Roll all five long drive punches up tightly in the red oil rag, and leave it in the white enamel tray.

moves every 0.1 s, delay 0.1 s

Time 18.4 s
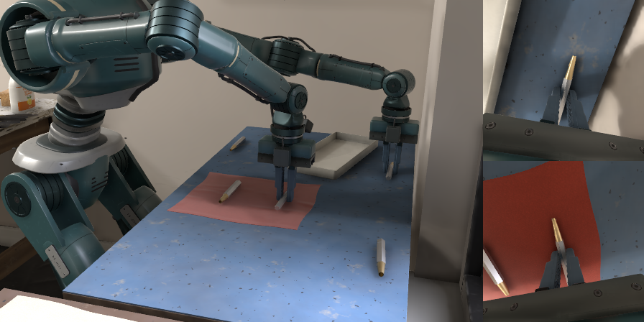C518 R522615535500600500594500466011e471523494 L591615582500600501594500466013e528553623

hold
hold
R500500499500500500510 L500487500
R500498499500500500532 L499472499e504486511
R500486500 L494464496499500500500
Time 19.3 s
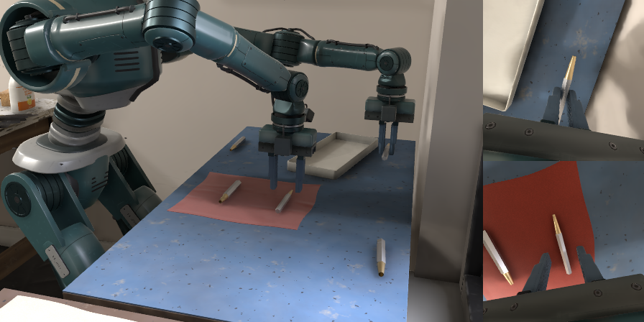C518 R522606533500600500594500466043e469518492 L584602579501600500594499466012e529549632

R487492446500504501500 L440498470e498506508
R485500438500505501500 L439500469e499505500
R486501437500505500500 L438500470
R486501438500504500500 L438500470500500502500
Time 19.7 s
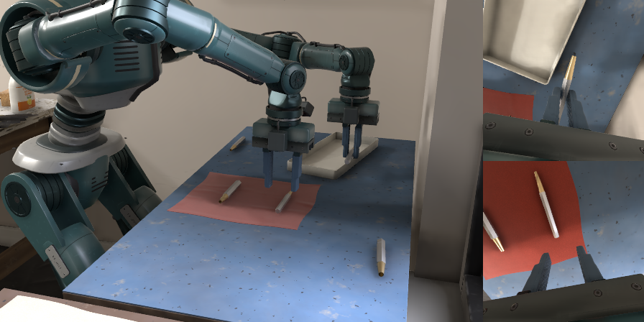C518 R518600513500600500592500461043e459514479 L560601566501600500594499466012e529551636

R486501437499504500500 L439500469
R485500437499504500500e469510473 L439500469
R485500438500504500500e472511477 L440500470
R486501438500505501500 L441500471500500501500
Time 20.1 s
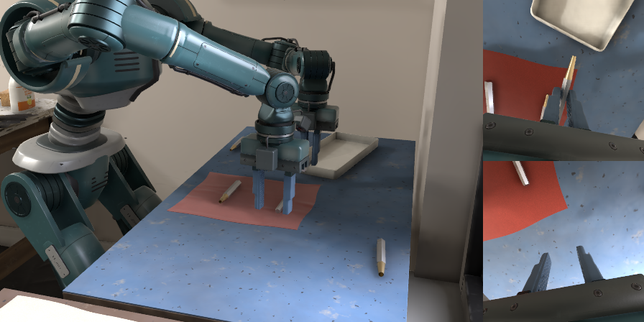C518 R512600486500600500590500456043e446517466 L534601554501600500594499466012e528555629

R486500438499505501500 L443501472
R486500439499504500500 L455507478
R486500441500504500500e481516488 L470514486
R489500450500504500500e488513492 L484521492
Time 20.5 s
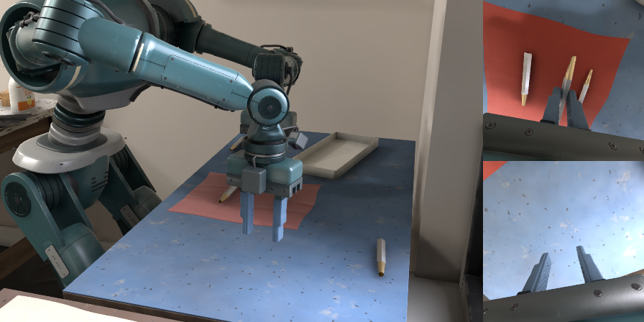C518 R507600460500600500587500450043e436520459 L511602542501600500594499466012e525559616

R491501462499503500500e494507496 L492525496
R496500481499501500500e497502499 L497526499
R498500494 L499524500
L500515500
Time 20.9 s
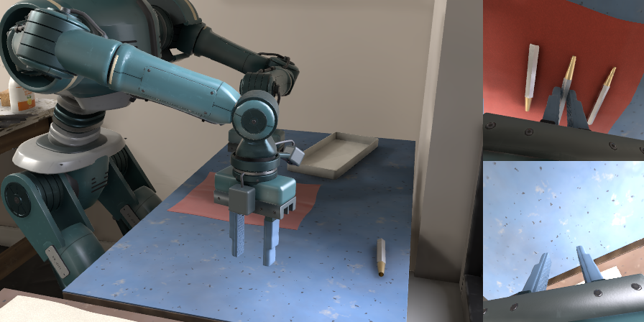C518 R503600444500600500585500447043e432524457 L507612540500600500594500466012e523564614

L501506500
hold
hold
L500501500
L500501500500500500510
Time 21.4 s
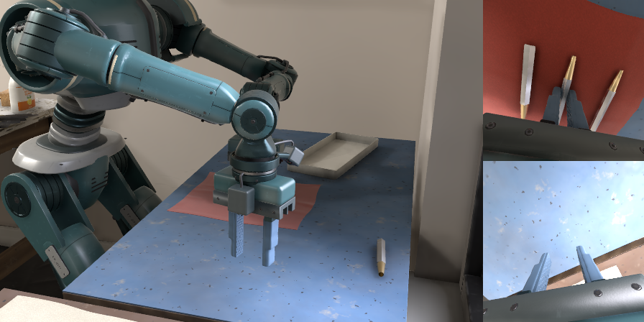C518 R503600444500600500585500447043e432524457 L507616540501600500594499466012e522566614

L500501500500500500507
Le501496500
hold
L501498500500500501517
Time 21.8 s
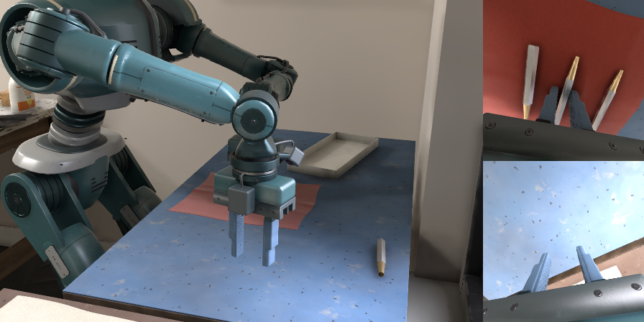C518 R503600444500600500585500447043e432524457 L507616540501600500594499466019e523565614

L501484500
L501469503
L501465517500502500500
L503470533500505500500
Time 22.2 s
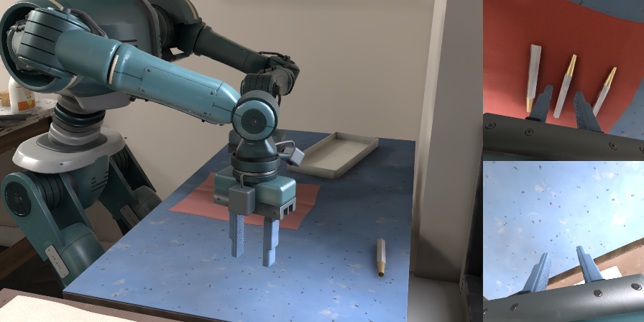C518 R503600444500600500585500447043e432524457 L507609540500600500594500466036e524562614

L504482552500507500500
L505493564500509500500
L505500570500510500500
L505501571500510500500
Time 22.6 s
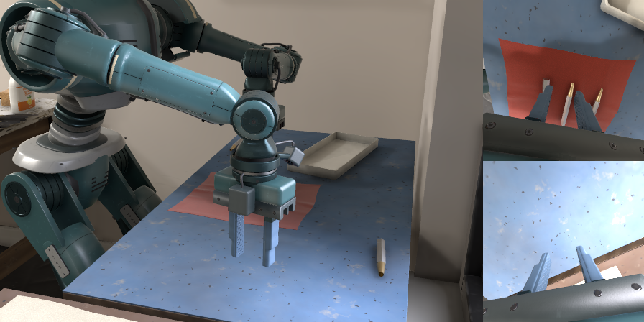C518 R503600444500600500585500447043e432524457 L508601560500600500591500458036e527558633

L505501571501510500500
L505500569501510500500
L505500558501509499500
L503500543500507500500
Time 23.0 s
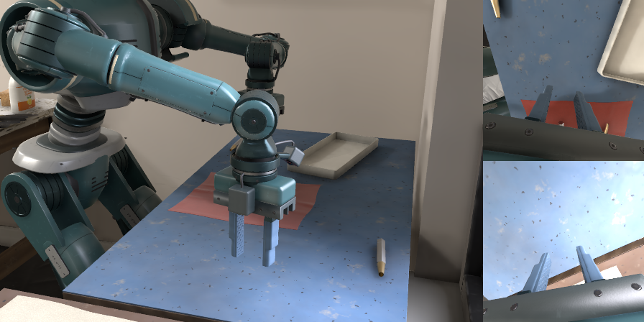C518 R503600444500600500585500447043e432524457 L510601590500600500583500445036e520554665

L502500524
L501500509501501500500
hold
hold
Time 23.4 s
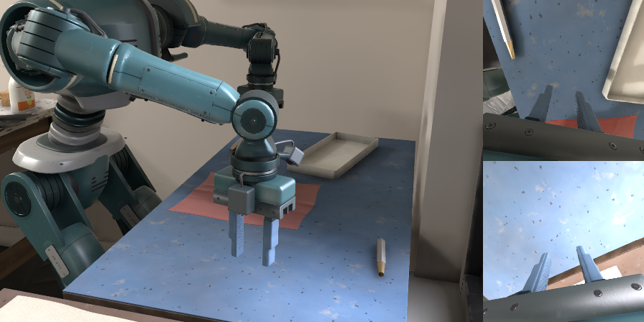C518 R503600444500600500585500447043e432524457 L511601602500600500580500440036e513549677

hold
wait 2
L501501501
hold
hold
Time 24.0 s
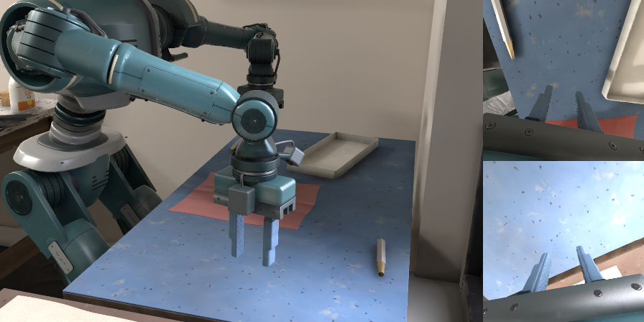C518 R503600444500600500585500447043e432524457 L511601602500600500580500440036e513549677

hold
B499500504
B500500517
B500500534
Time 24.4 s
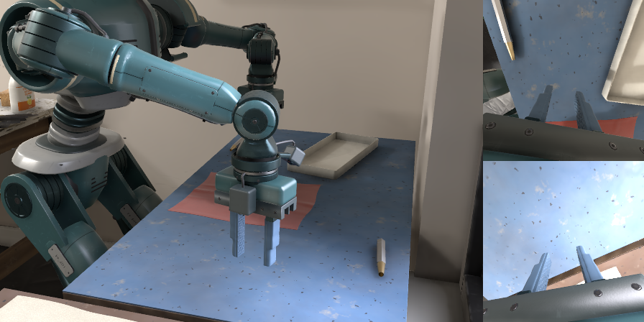C518 R504600445500600500585500447043e432524457 L511601603500600500580500440036e513549678

B501500550
B501500561
B501500567
B500500567
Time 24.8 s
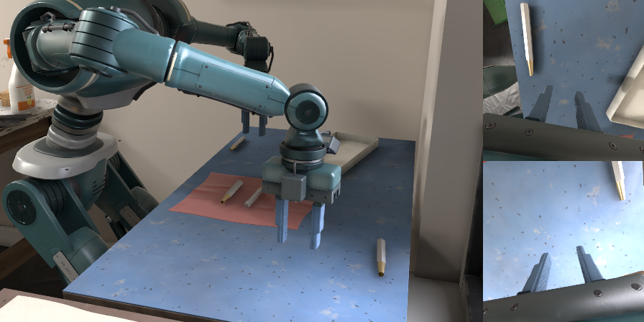C518 R525600460500600500592500461043e449524460 L508601617500600500588500453036e500549689

R500500500 B500500561
B500500548
B501500533
B501500515
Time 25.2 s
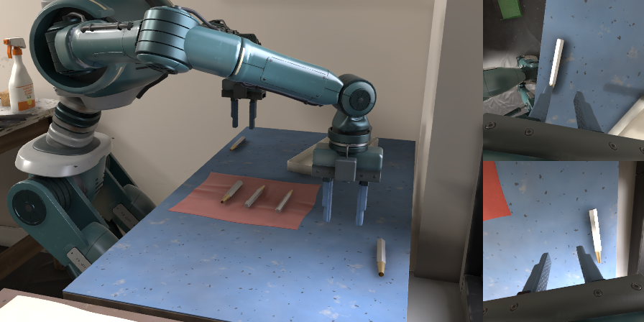C518 R544600479500600500597500477043e471524468 L501601631500600500595500468036e480549702

hold
hold
hold
hold
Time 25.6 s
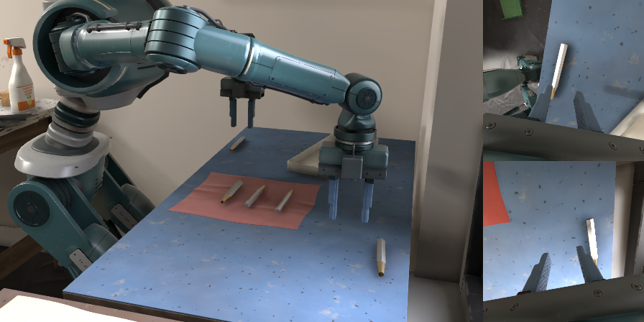C518 R545600481500600500598500478043e474524469 L501601632500600500595500470036e477549704

R512505490500500500512 L497505506
R523511480 L494510512
R526513478 L494512513
R523510482 L495510511500501500500
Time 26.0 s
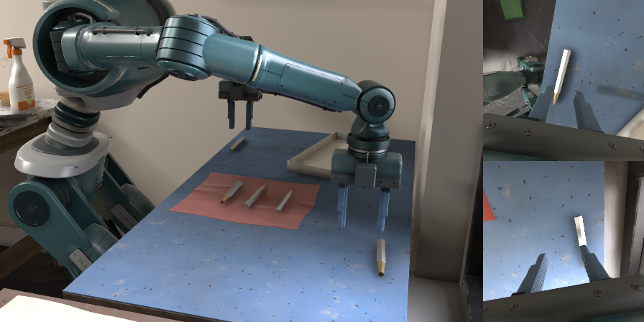C518 R551603476500600500597500478055e478527472 L499604635500600500595500470036e474549706

R514506488 L496506507
hold
hold
hold
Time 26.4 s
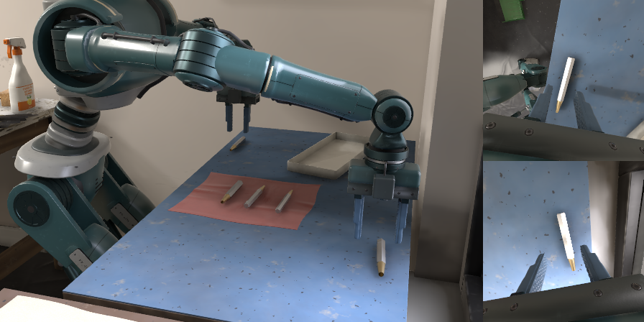C518 R556605472500600500598500478055e484533479 L498606638500600500595500469036e471548708

hold
hold
L501500499
hold
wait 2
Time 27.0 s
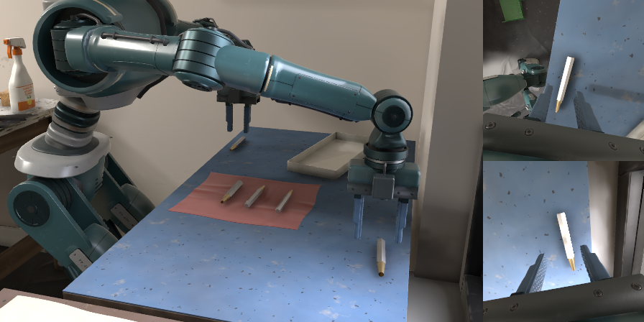C518 R556605472500600500598500478055e483533478 L498606637500600500595500469036e471548708

R500510500
R499521500
R499525500
R500520500
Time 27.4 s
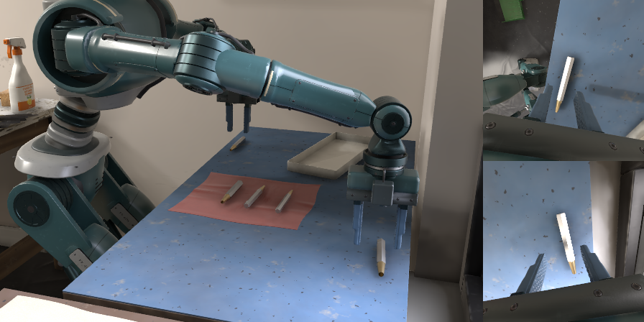C518 R556609472500600500598500478055e484535479 L498606637500600500595500469036e471548708

R500511500
R500504500
hold
R500500501500500500460
